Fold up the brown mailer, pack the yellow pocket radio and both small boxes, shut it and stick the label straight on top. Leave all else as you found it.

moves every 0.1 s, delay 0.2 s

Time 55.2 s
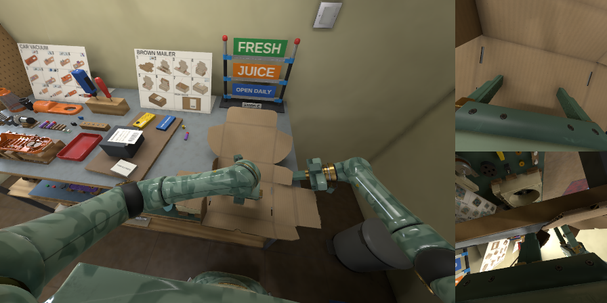C550 R557632332411543515483500401000e606592252 L512635314505597526599500483110e438594292 E508550

R478485490500500504500
R475488494500499504500
R474493499501500503500
R475498505501502503500
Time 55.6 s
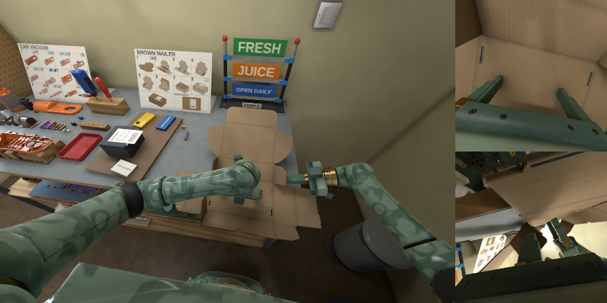C550 R550625325409538516483500402000e609593245 L512635314505596526599500483110e438594292 E508550

R477502511500504502500e484511503
R479507515500508501500
R482512517500512501500
R486515515500511500500
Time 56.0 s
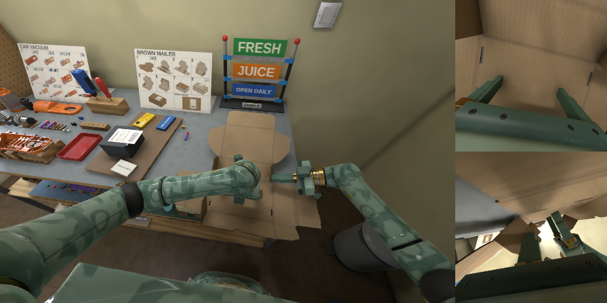C550 R541624326408535518481500402000e604597246 L512635314505596526599500483110e438594292 E508550

R491516513500508500500
R495511508500504500500
R499504502
R503493495500497499500
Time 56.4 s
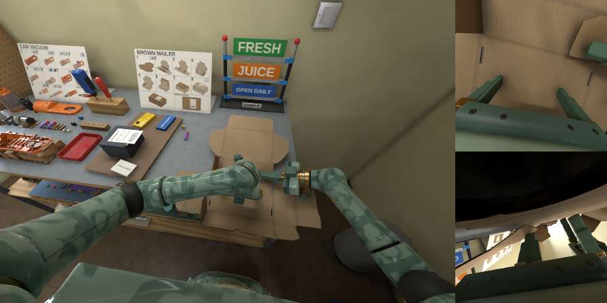C550 R534629332411534531467500406000e597601245 L512635314505596526599500483110e438594292 E508550

R509485489500494500500
R515484484500490500500
R521487481500487500500
R530490476500489500500
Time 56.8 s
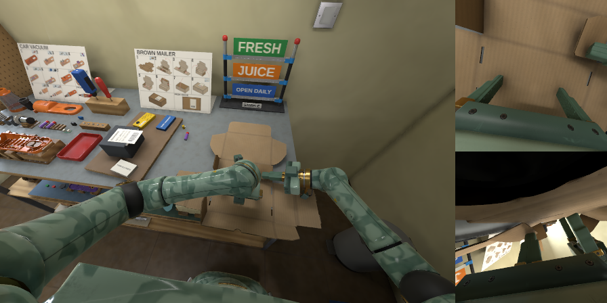C550 R535627331411534529469500405000e600600245 L512635314505596526599500483110e438594292 E508550

R536492472500494500500
R534494468
R529496464499499499500
R523500459499499498500e520487462
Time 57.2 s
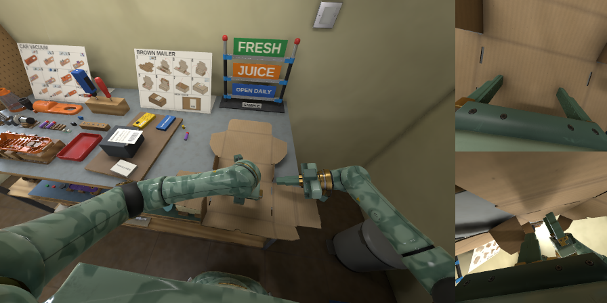C550 R547623321408535517482500402000e609595240 L512635314505596526599500483110e438594292 E508550

R518502453499499497500e518485457
R516503448499499497500
R515504446499500496500
R511505453499500497500
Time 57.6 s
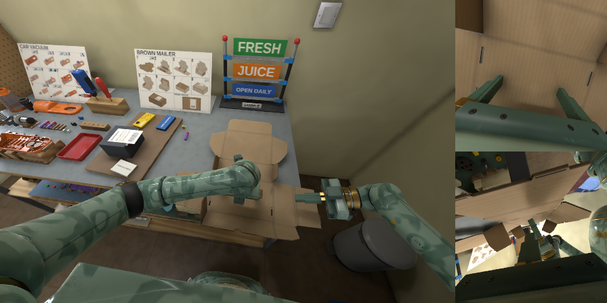C550 R556622306409537516483500402000e619588224 L512635314505596526599500483110e438594292 E508550

R506507461499499498500
R500511469
R495515474499499499500e496499481
R492517479
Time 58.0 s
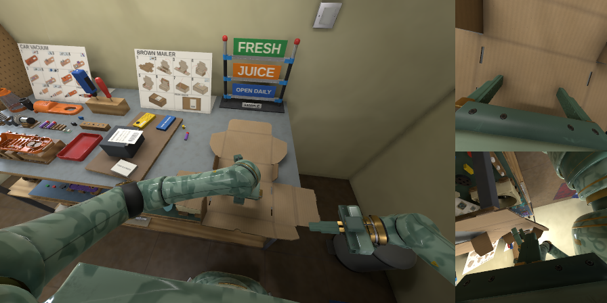C550 R562624285411543516482500402000e625578207 L512635315505596526599500483110e438594292 E508550

R489516483
R484511493
R479504504
R478500508
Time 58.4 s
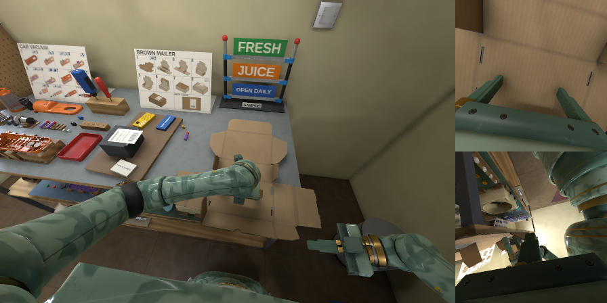C550 R559631273411544515483500401000e623578200 L512635314505596526599500483110e438594292 E508550

R480499508
R487500510
R493500514
R500500517501500501500
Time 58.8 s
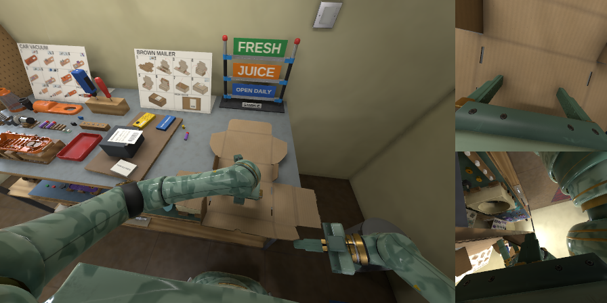C550 R549632275411544515483499401000e620583203 L512635314505596526599500483110e438594292 E508550

R502500519
R503497519500500501500
R502493517500500502500
R498488516500500502500
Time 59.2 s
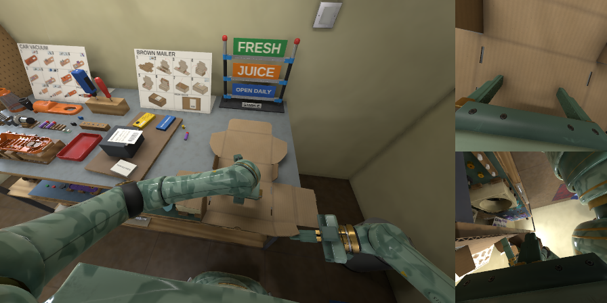C550 R548632281411543515483500401000e618587208 L512635315505596526599500483110e438594292 E508550

R493485516500501502500
R486485515501501503500e493508510
R478485515501500504500e489513512
R472490512501499504500
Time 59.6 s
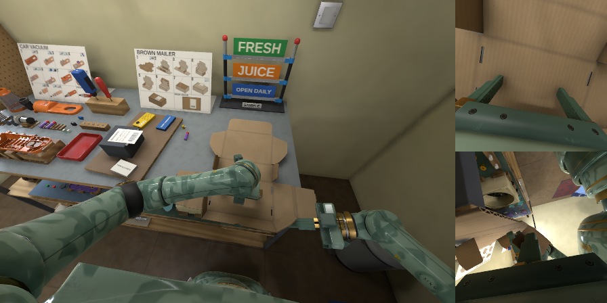C550 R548628288410541515484500401000e618588213 L512635314505596526599500483110e438594292 E508550

R469498507501498504500
R470505500500494503500
R473510495500489501500
R479513493500489500500
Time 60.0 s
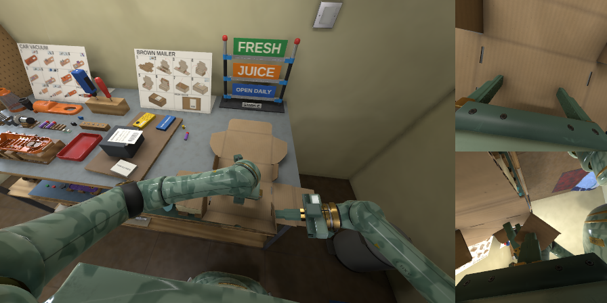C550 R538624293408535515484500401000e613594219 L512635314505596526599500483110e438594292 E508550

R485514492500492500500
R492509494500496500500
R498503499
R505494504500503499500
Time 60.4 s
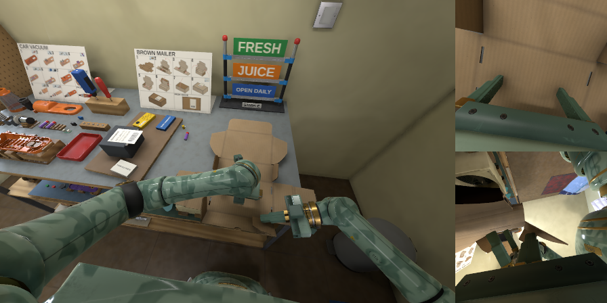C550 R527628291406534502498500400000e608599225 L512635314505596526599500483110e438594292 E508550

R513488508500507499500
R522486509500511500500
R528486508500513500500e513488479
R535481508500509500500e517484486
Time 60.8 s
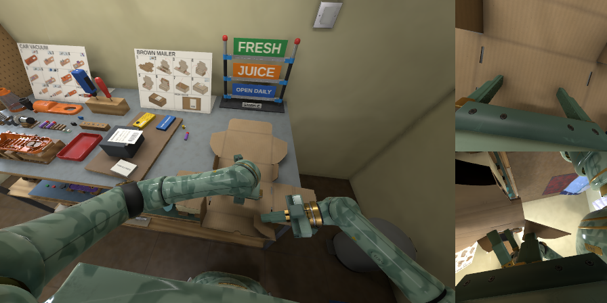C550 R528628291406534502497500400000e609597224 L512635314505596526599500483110e438594292 E508550

R539477509e520480497
R537479510e518481502
R529483508
R516490504
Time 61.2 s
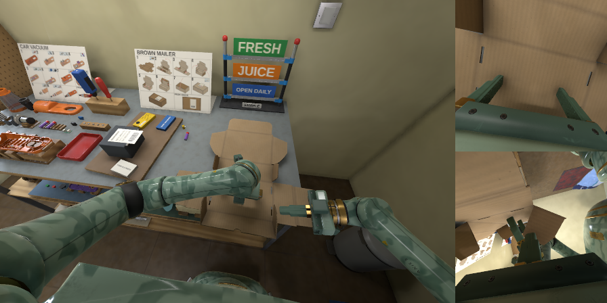C550 R543619296408535516483500401000e617590219 L512635315505596526599500483110e438594292 E508550

hold
hold
hold
R501502516495500502540
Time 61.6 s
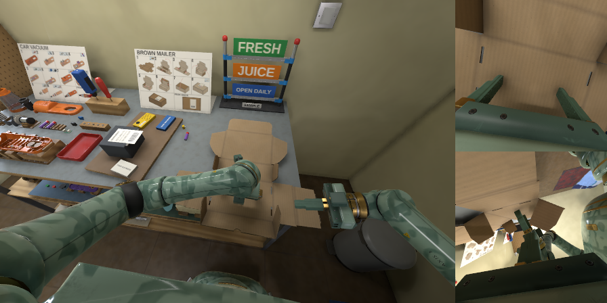C550 R551614297407535516483500401000e621586219 L512635315505596526599500483110e438594292 E508550

R502505534489501504540
R503507548485501506540
R503508554483501507533
R502507553483501507500
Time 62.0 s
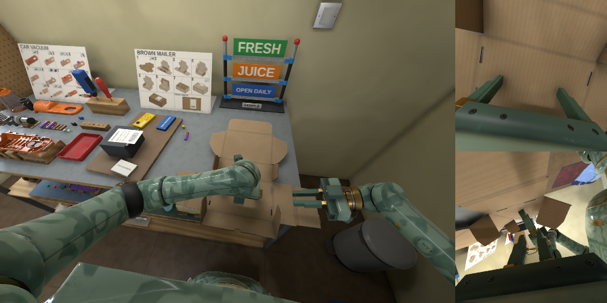C550 R551615302407533514483494402022e619588227 L512635315505596526599500483110e438594292 E508550

R502507549484502506500
R501506539487502504500
R498504528491501502500
R493504518494501501500
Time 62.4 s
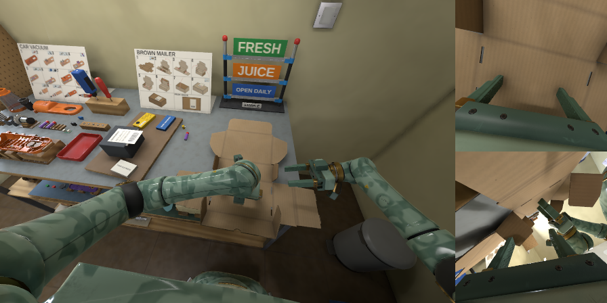C550 R552618327403524507485465407070e609590252 L512635314505596526599500483110e438594291 E508550

R489504512496501500500e484504513
R484505508497500500500e483508508
R480505505498500499500e486507505
R481503504
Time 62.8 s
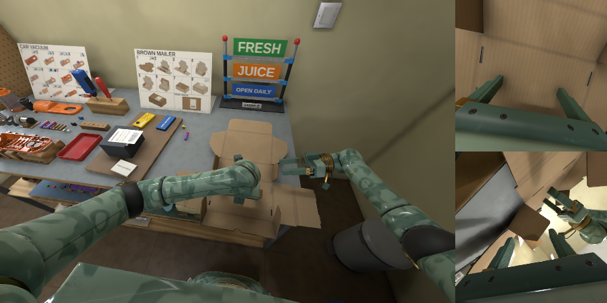C550 R550620336403522505485455412070e601589263 L512635314505596526599500483110e438594292 E508550

R484501502
R490498498501500500500
R495493494503501501500
R497489489506502502500
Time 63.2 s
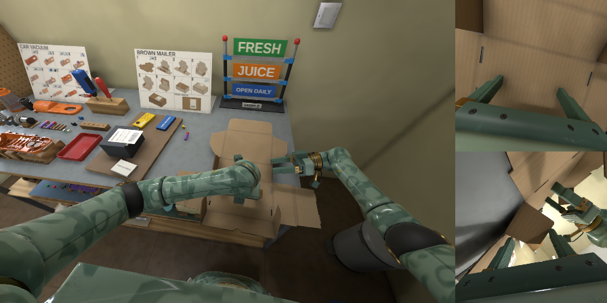C550 R542621338403523505485454413070e596591265 L512635315505596526599500483110e438594292 E508550

R497487484510502504500
R497487479512502505500
R496488475511502505500
R496492472506501503500
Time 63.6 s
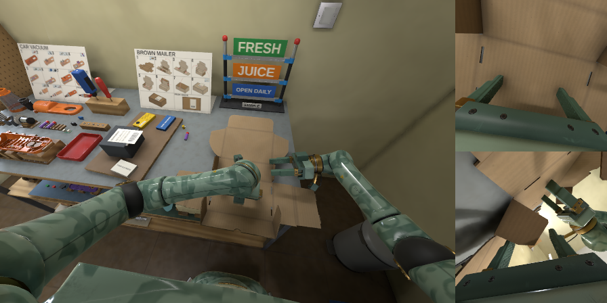C550 R540617333402519509484462409070e600594257 L512635314505596526599500483110e438594292 E508550

R495497471502500502500
R495503471
R495507471
R496511475
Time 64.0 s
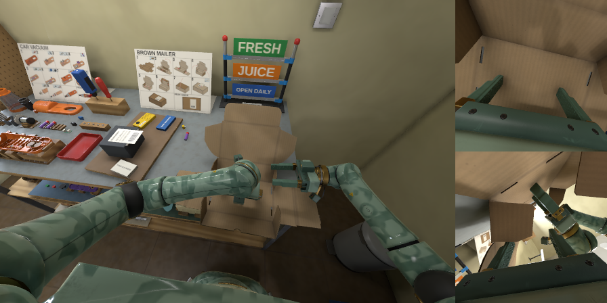C550 R538613322402514514483472406070e604598243 L512635315505596526599500483110e438594292 E508550

R497512481 L500504499
R498510489 L500494498
L499484497
L500484498
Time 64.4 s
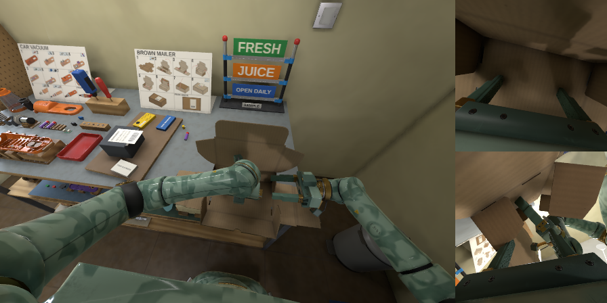C550 R537614312402513514483473405071e606599234 L512635315505596526599500483110e438594292 E508550

hold
L500499500
hold
hold
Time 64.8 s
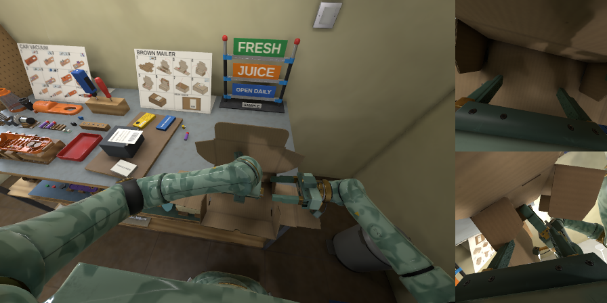C550 R536615311402512514483474405070e606599233 L512630313504597526599500483110e439593293 E508550

hold
R499505497
R499503497
R499503497
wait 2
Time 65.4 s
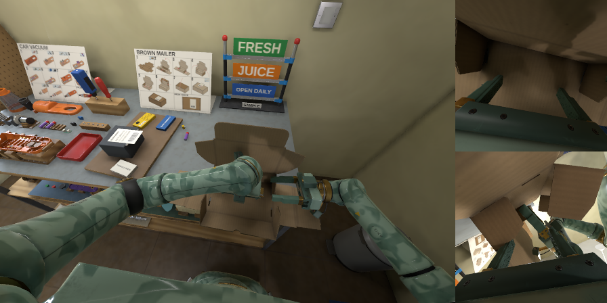C550 R536614311402513514483473405070e606599233 L512630313504597526599500483110e439593293 E508550

L498490491495498501460
L497481482489495502460
L497477477486494502460
L498477475486494502460e502473523
L500482472487494502460e503471523
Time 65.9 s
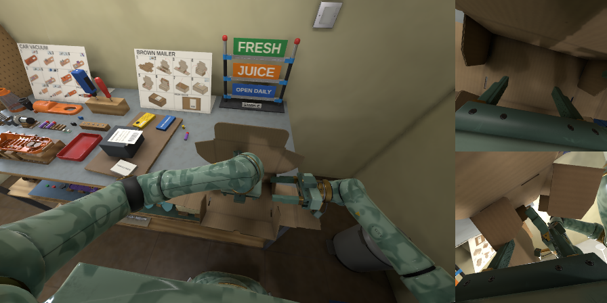C550 R536614311402513513483473405070e606599233 L511626310502598518599500487074e440591295 E508550

L503489468487494502465e506480515
L507495460488494502500e512492506
L510500455488495502500e516499500
L511502456489496502500e517503497
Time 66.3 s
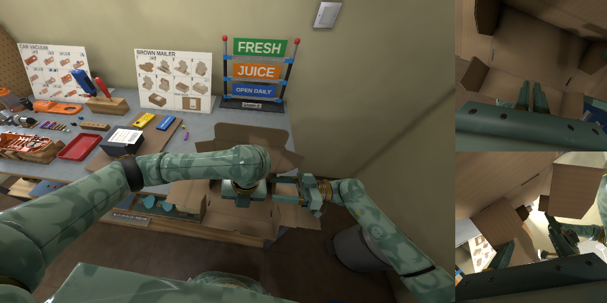C550 R536614311402513513483473405070e606599233 L511620299499600502600501494009e441581303 E508550

L510502461490496502500e515506495
L508503470492497501500e511507494
L506506478494497501500e508508493
L505510487e505510491
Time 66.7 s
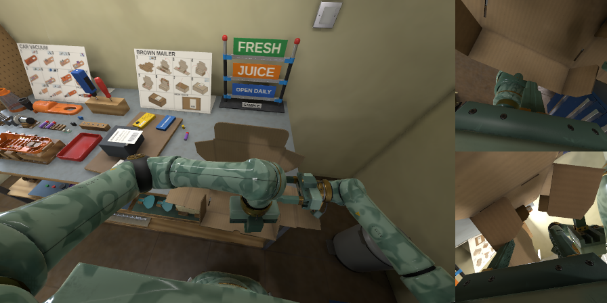C550 R536614311402513513484473405070e606599233 L516620279497599484600504502000e448581302 E508550

L505516493
L505522497499500500500
L506527498
L506524499e502518482
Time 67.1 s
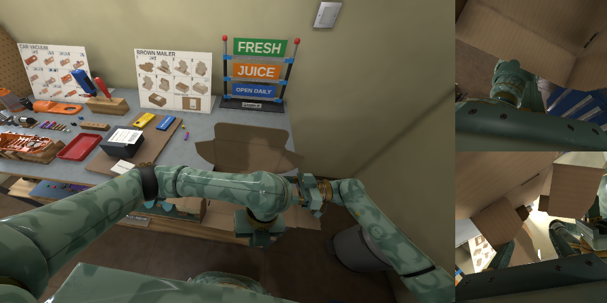C550 R536614311402513513484473405070e606599233 L518625273496598478600505504000e450586298 E508550

L505519500
L504511503501500499500
L503502508502500499500
L503493512504500499500
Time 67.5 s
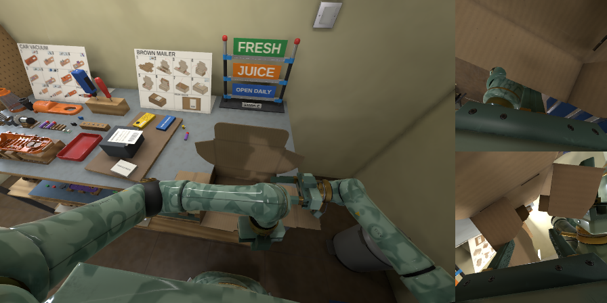C550 R536614311402513513483473405070e606599233 L521635272496597477600505504000e452593292 E508550

L503487516506499499500
L504482521508499499500
L504480523510500499500
L504480524511500499500e504484513
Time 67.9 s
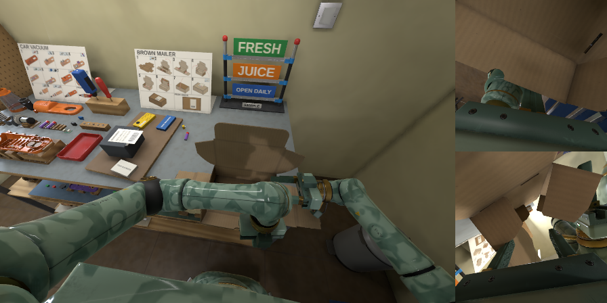C550 R536614311402513514483473405071e606599233 L522633275497598481600503504000e452591294 E508550

L503481524510500499500e503487511
L503487522507500499500
L503492520
R499505498503499499500 L502495512
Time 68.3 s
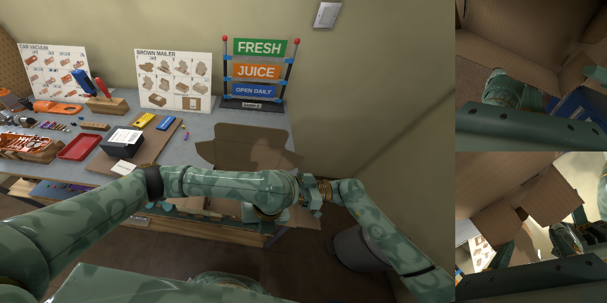C550 R536614311402513513484473405070e606599233 L523625284499600496600501505000e454584299 E508550

R498506497508499498500e492506495
R497507496510500498500e491507493
R497507496511500498500e493505493
R497507497511499497500e494505495
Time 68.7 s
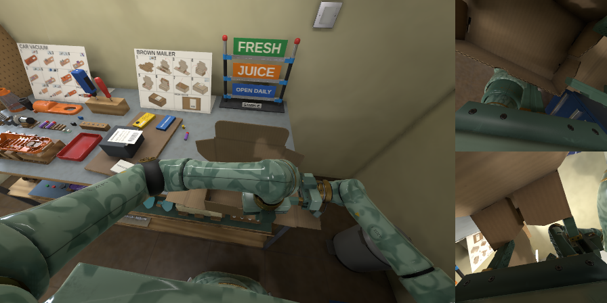C550 R536615311402513514483480403071e605600232 L524622290500600499600500505000e454582301 E508550

R497506497510499497500
R498504498506499499500
R499502499502499500500
R500502499
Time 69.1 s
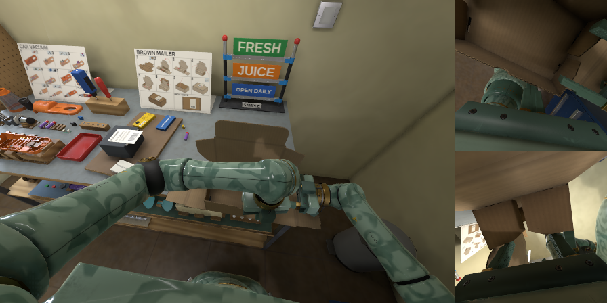C550 R535617310402514517482498402070e602602229 L524622291500600500600500505000e454582301 E508550

hold
hold
R500503499
R500504499
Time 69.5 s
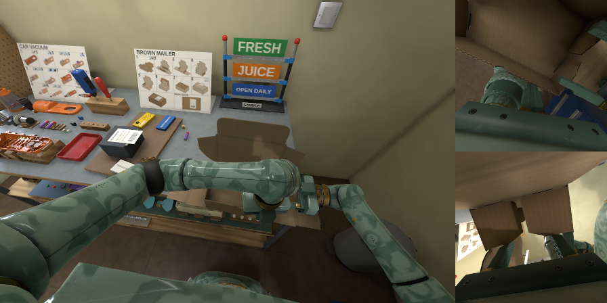C550 R535617310402513517483500401070e601602229 L524622291500600500600500505000e454582301 E508550

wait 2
L500497498
L499494496
L494493496
L487493499
